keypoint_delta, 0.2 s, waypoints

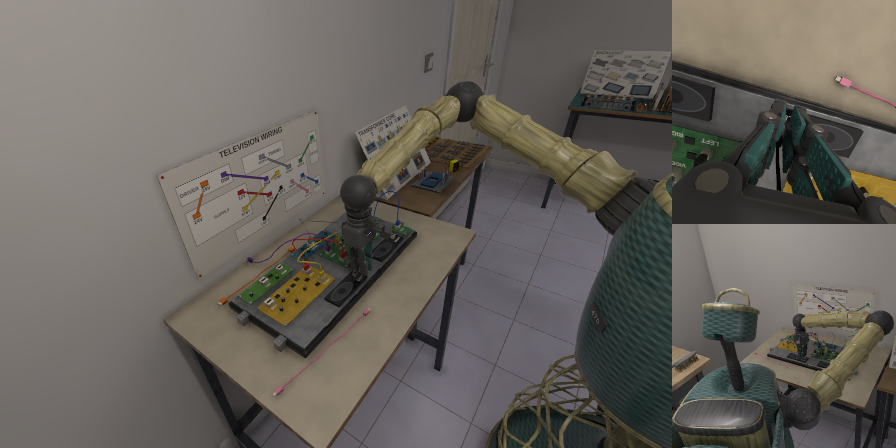R 28 631 732, 1 100 0, -61 1 -79, 9. Base. Camera 718, -4 55 83, 100 7 0

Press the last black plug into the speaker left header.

R500501499496499494506499508 B500500500
